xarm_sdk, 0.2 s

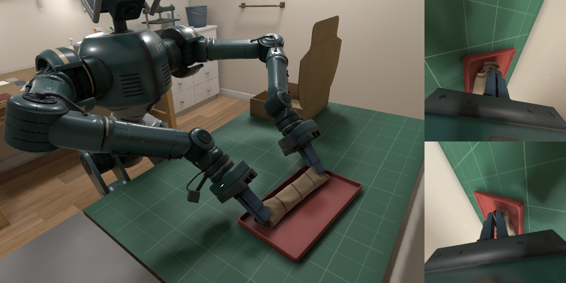R 599 -98 33, 76 11 -63, -64 6 -76, 6. L 625 127 34, 74 -24 -63, 64 -6 77, 2. Base. Camera 827 -479 468, -60 63 -49, 75 66 -6
right.set_servo_cartesian([598.8, -97.6, 32.6, -129.7, 6.5, -87.2])
right.set_gripper_position(49)
left.set_servo_cartesian([624.9, 126.8, 34.0, 129.4, 6.2, 77.3])
left.set_gripper_position(17)
base.move(0.0, 0.0, 0.0)

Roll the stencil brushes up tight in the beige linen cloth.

right.set_servo_cartesian([593.9, -97.2, 31.6, -129.7, 6.5, -87.4])
right.set_gripper_position(51)
left.set_servo_cartesian([617.3, 128.3, 33.8, 129.3, 6.2, 77.3])
left.set_gripper_position(0)
base.move(0.0, 0.1, 0.0)
